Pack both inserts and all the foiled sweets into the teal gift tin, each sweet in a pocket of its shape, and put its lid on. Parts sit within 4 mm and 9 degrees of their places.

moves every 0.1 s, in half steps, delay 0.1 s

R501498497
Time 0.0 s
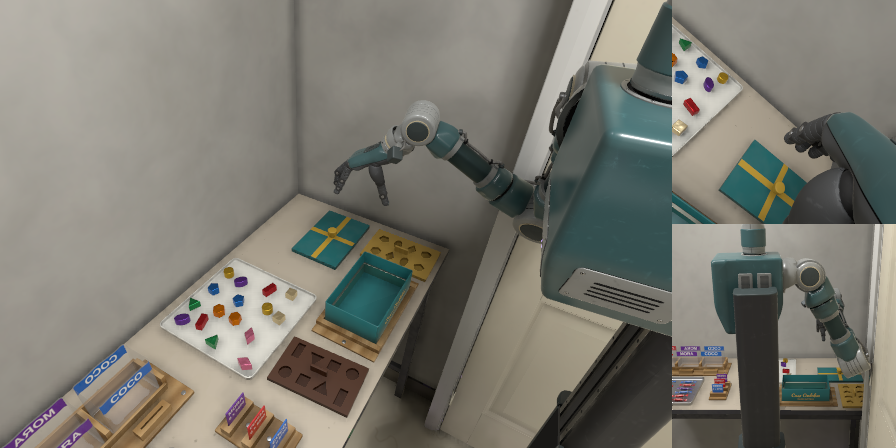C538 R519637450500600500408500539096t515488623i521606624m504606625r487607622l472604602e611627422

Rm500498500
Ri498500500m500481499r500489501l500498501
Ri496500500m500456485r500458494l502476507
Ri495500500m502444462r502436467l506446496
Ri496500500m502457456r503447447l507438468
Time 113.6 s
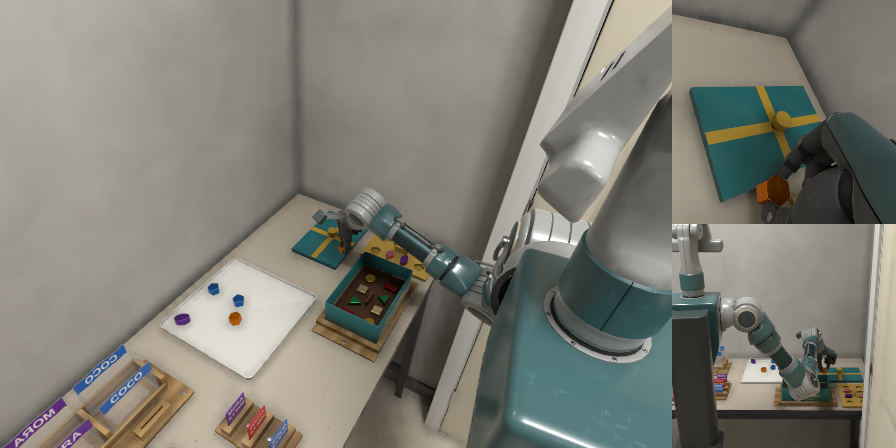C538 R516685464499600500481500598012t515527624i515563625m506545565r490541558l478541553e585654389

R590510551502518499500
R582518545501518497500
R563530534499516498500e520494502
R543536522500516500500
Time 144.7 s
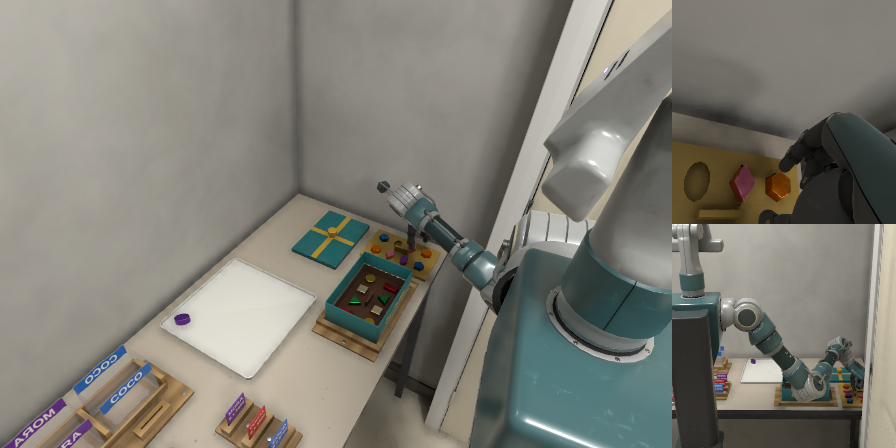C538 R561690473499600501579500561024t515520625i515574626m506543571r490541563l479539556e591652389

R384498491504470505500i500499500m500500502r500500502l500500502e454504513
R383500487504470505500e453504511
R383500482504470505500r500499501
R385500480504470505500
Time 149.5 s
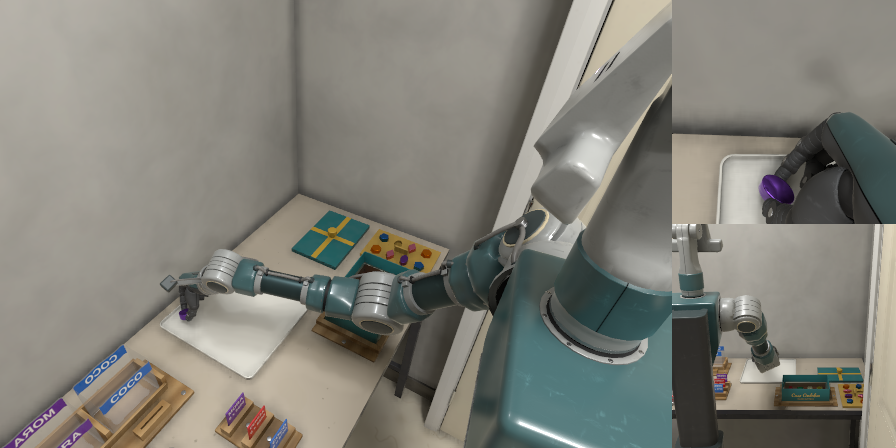C538 R419695412473595483446500584008t515530624i516561626m506544569r490540561l479539555e526649378

R587488569500546500500
R589492568500546500500e546518513
R588494566500546500500m500500498r500501499l500501499e543514511
R588494565500546500500e538512509
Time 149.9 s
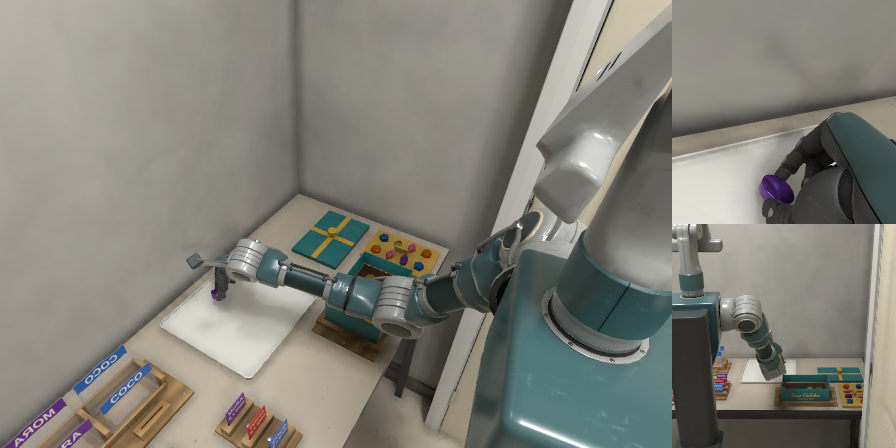C538 R436693427469595492475500597008t515530624i516561626m506544567r490541559l479540553e536653380

R591494561500546500500e535512506
R593492561501546497500e533510506
R594492558501546497500e531508505
R593492556500546500500e529506505
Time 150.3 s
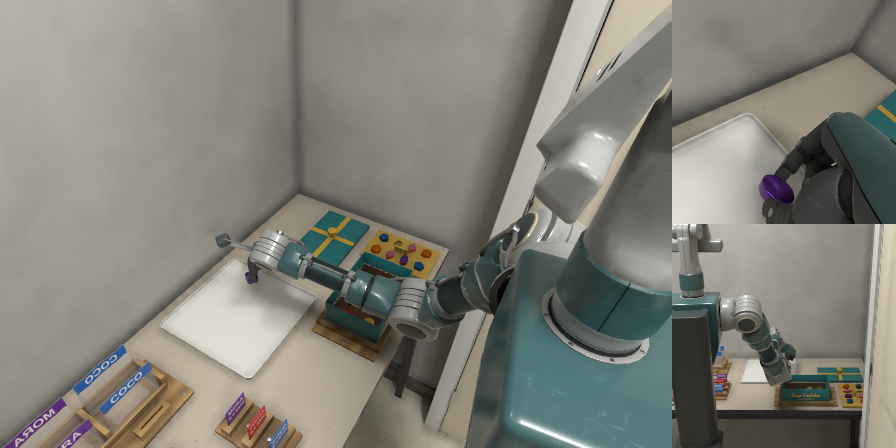C538 R455692440469595502507500600008t515530624i516561626m506544565r490541558l478541553e545656382

R595494556500546500500
R595494556500546500500
R596494551501546497500
R597492549501546497500
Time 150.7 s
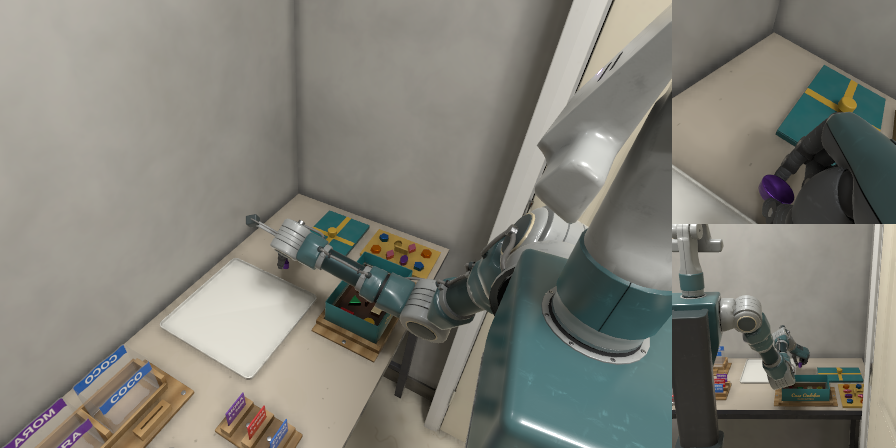C538 R477691454471595513542500591008t515530624i516561626m506544565r490541558l478541553e552658382

R599492546502546499500
R599492546500546500500
R601494546500546500500e519494515
R600492544500546500500e517492520
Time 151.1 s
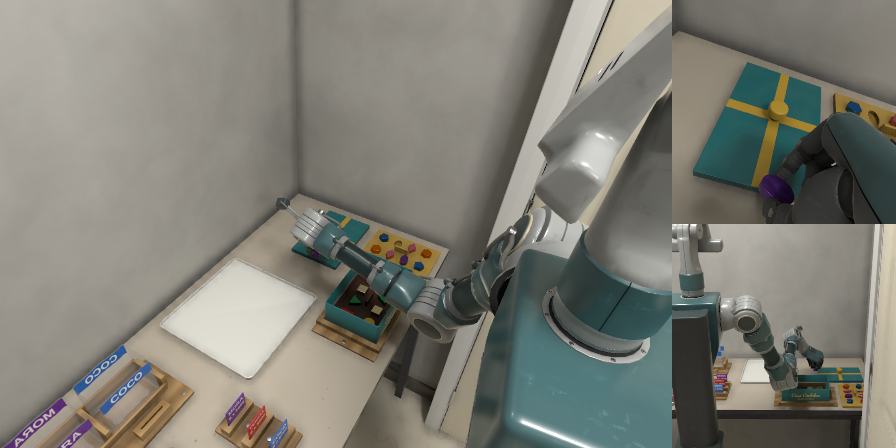C538 R497690464477595522569500572008t515530624i516561626m506544565r490541558l478541553e556658384

R601492541500546500500
R603492539499546498500
R604494536499546498500
R604494536501546497500
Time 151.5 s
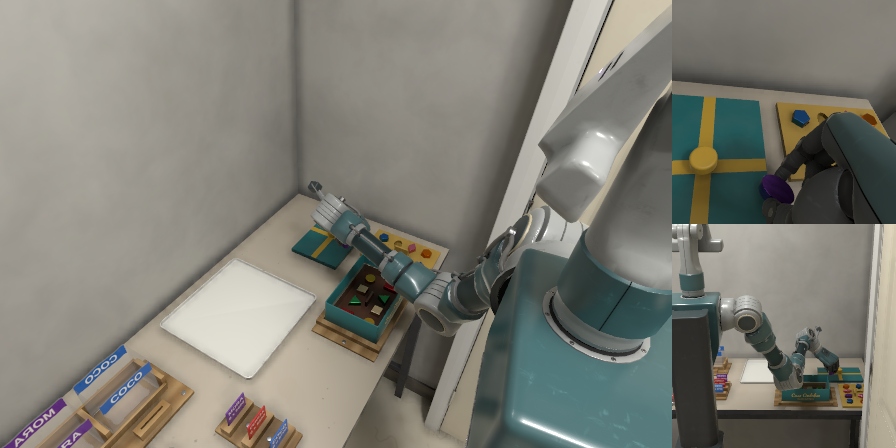C538 R518689473485595528589501546008t515530624i516561626m506544565r490541558l478541553e560656387

R605492534502546499500
R605494532500546500500
R601500529500546500500
R592506525500546500500
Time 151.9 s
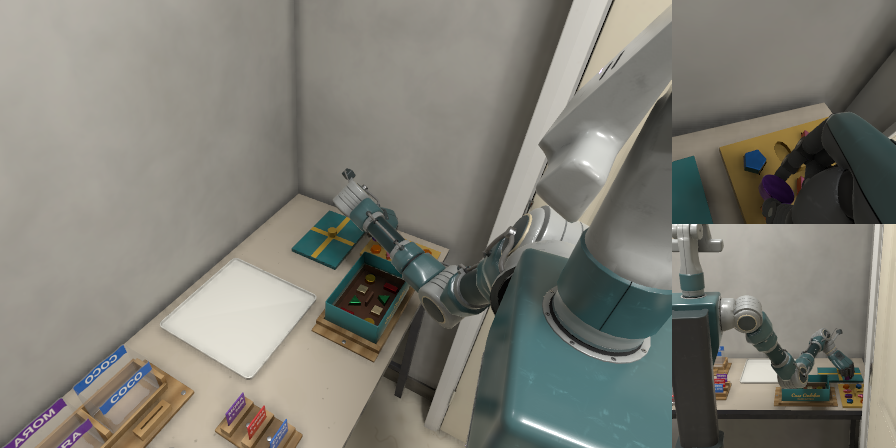C538 R540688480494595531599501516008t515530624i516561626m506544565r490541558l478541553e562654391

R572516517501546497500
R552520513501544497500
R528524504500532500500
R513520500500520500500
